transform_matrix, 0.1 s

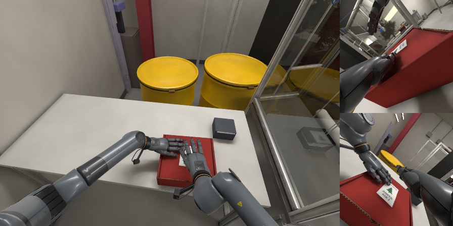R 426 -44 153, 32 5 -94, 94 13 33, 28, tips 58 103 74, 33 143 97, 6 152 102, -22 144 97. L 530 73 47, 18 -28 -94, -20 93 -31, 29, tips 58 -103 74, 33 -143 96, 6 -153 101, -22 -144 97. Base. Head 7 46. Camera 129 10 770, 69 8 -72, 12 -99 0
right matrix: -0.136 0.936 0.323 0.426 0.991 0.127 0.051 -0.044 0.007 0.327 -0.945 0.153; gripper: 0.028; thumb: 0.058 0.103 0.074; index: 0.033 0.143 0.097; middle: 0.006 0.152 0.102; ring: -0.022 0.144 0.097
left matrix: -0.962 -0.204 0.179 0.530 -0.248 0.928 -0.279 0.073 -0.109 -0.313 -0.944 0.047; gripper: 0.029; thumb: 0.058 -0.103 0.074; index: 0.033 -0.143 0.096; middle: 0.006 -0.153 0.101; ring: -0.022 -0.144 0.097
base: 0.000 0.000 0.000
head: 0.119 0.800

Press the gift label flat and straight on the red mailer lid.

right matrix: -0.123 0.941 0.315 0.414 0.992 0.116 0.041 -0.046 0.002 0.317 -0.948 0.142; middle: 0.006 0.153 0.102; ring: -0.022 0.143 0.097
left matrix: -0.963 -0.207 0.174 0.530 -0.248 0.933 -0.261 0.075 -0.109 -0.294 -0.950 0.043; gripper: 0.024; index: 0.033 -0.139 0.101; middle: 0.006 -0.150 0.105
